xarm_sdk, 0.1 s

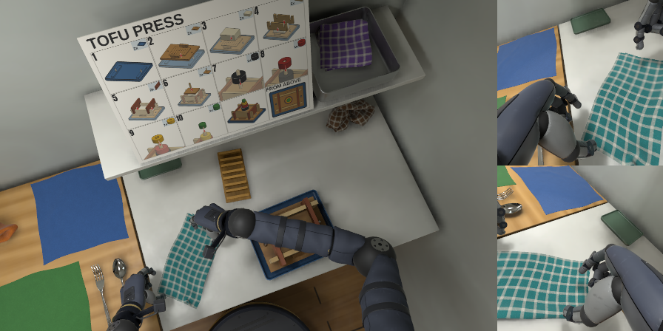R 517 -17 75, -22 21 -95, 87 48 -10, 37, tips 15 11 125, 15 82 125, 6 44 74, -10 40 66, -21 39 59. L 437 155 63, -7 -34 -94, -99 -10 11, 36, tips 15 -11 124, 15 -82 125, 7 -43 74, -10 -40 66, -21 -39 59. Base. Camera 347 -74 1180, 27 -12 -96, -38 -93 1
right.set_servo_cartesian([517.5, -16.7, 75.1, -174.0, -16.9, 117.0])
right.set_gripper_position(326)
right.move_thumb(14.7, 11.1, 124.6)
right.move_index(15.1, 82.2, 125.3)
right.move_middle(6.1, 43.6, 74.2)
right.move_ring(-9.8, 40.2, 65.8)
right.move_little(-21.1, 39.2, 59.4)
left.set_servo_cartesian([436.7, 155.0, 63.3, 173.4, -19.3, -81.7])
left.set_gripper_position(322)
left.move_thumb(14.6, -11.5, 124.2)
left.move_index(14.9, -82.2, 125.3)
left.move_middle(6.5, -43.5, 74.0)
left.move_ring(-9.6, -39.8, 66.3)
left.move_little(-21.3, -38.9, 59.4)
base.move(0.0, 0.0, 0.0)

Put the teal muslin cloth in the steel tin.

right.set_servo_cartesian([506.1, -23.5, 80.4, -175.2, -18.0, 109.1])
right.set_gripper_position(328)
right.move_thumb(14.8, 10.8, 124.6)
right.move_index(15.1, 82.2, 125.7)
right.move_middle(6.1, 43.3, 74.1)
right.move_ring(-9.8, 40.2, 65.6)
right.move_little(-20.8, 39.2, 59.5)
left.set_servo_cartesian([437.9, 163.1, 71.5, 174.8, -19.8, -88.3])
left.move_thumb(14.7, -11.5, 124.2)
left.move_index(14.9, -82.4, 125.3)
left.move_middle(6.5, -43.5, 73.7)
left.move_ring(-9.7, -39.8, 66.5)
left.move_little(-21.0, -39.5, 58.7)
